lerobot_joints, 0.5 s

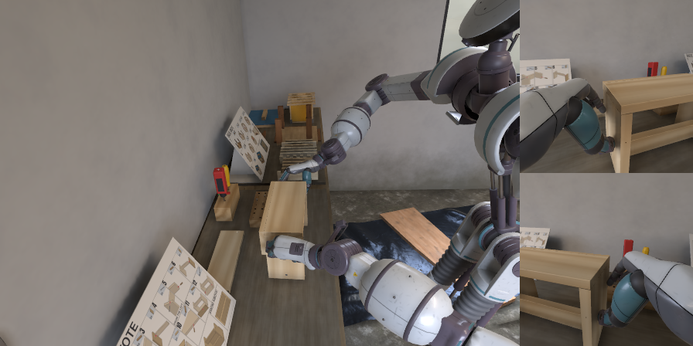R joints 63 68 -82 124 -6 -33 115, 610 -166 960, 31 53 -79, 94 -7 32, 38, tips 17 18 153, 21 99 154, 8 54 93. L joints 25 54 -33 121 28 -34 61, 622 158 958, 26 -55 -79, -95 1 -32, 38, tips 17 -19 153, 21 -100 155, 8 -54 93. Torso joints 544. Base. Camera 536 945 1704, 14 -86 -49, -99 -11 -9
{"right_j1.pos": 62.7, "right_j2.pos": 67.5, "right_j3.pos": -82.4, "right_j4.pos": 123.8, "right_j5.pos": -6.1, "right_j6.pos": -33.4, "right_j7.pos": 114.6, "right_grip.pos": 32, "right_thumb_x.pos": 16.9, "right_thumb_y.pos": 18.5, "right_thumb_z.pos": 152.6, "right_index_x.pos": 20.6, "right_index_y.pos": 99.4, "right_index_z.pos": 154.3, "right_middle_x.pos": 8.0, "right_middle_y.pos": 54.0, "right_middle_z.pos": 92.6, "left_j1.pos": 25.1, "left_j2.pos": 53.5, "left_j3.pos": -33.0, "left_j4.pos": 120.8, "left_j5.pos": 28.0, "left_j6.pos": -33.6, "left_j7.pos": 61.3, "left_grip.pos": 32, "left_thumb_x.pos": 16.6, "left_thumb_y.pos": -18.6, "left_thumb_z.pos": 152.6, "left_index_x.pos": 20.6, "left_index_y.pos": -99.6, "left_index_z.pos": 154.5, "left_middle_x.pos": 8.4, "left_middle_y.pos": -54.1, "left_middle_z.pos": 92.7, "t1.pos": 543.6, "forward.pos": 0.0, "left.pos": 0.0, "turn_left.pos": 0.0}

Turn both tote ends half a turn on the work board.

{"right_j1.pos": 65.0, "right_j2.pos": 67.1, "right_j3.pos": -83.4, "right_j4.pos": 124.3, "right_j5.pos": -2.2, "right_j6.pos": -31.6, "right_j7.pos": 112.1, "right_grip.pos": 32, "right_thumb_x.pos": 30.6, "right_thumb_y.pos": 16.3, "right_thumb_z.pos": 153.8, "right_index_x.pos": 22.7, "right_index_y.pos": 96.9, "right_index_z.pos": 155.0, "right_middle_x.pos": 8.0, "right_middle_y.pos": 54.1, "right_middle_z.pos": 92.7, "left_j1.pos": 27.8, "left_j2.pos": 54.2, "left_j3.pos": -35.3, "left_j4.pos": 121.3, "left_j5.pos": 31.9, "left_j6.pos": -33.3, "left_j7.pos": 59.7, "left_grip.pos": 32, "left_thumb_x.pos": 31.5, "left_thumb_y.pos": -16.6, "left_thumb_z.pos": 153.7, "left_index_x.pos": 22.6, "left_index_y.pos": -96.5, "left_index_z.pos": 155.1, "left_middle_x.pos": 9.2, "left_middle_y.pos": -54.1, "left_middle_z.pos": 92.8, "t1.pos": 544.0, "forward.pos": 0.0, "left.pos": 0.0, "turn_left.pos": 0.0}
